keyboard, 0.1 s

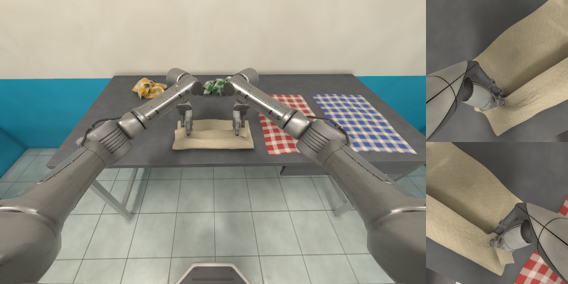R 110 550 547, 1 75 -67, 0 67 75, 0, tips 18 46 134, 25 57 137, 6 54 137, -11 51 132. L -113 552 553, 1 74 -67, 0 -67 -74, 0, tips 17 -43 135, 26 -52 135, 7 -54 137, -11 -51 131. Base. Head 0 48. Camera 1386, 0 75 67, 100 0 0

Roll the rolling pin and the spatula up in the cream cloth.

R> thumb -1 -7 2 index 1 5 2 middle 0 5 1 ring 0 3 0 L> thumb -1 7 3 index 2 -6 3 middle 0 -4 1 ring 0 -4 1
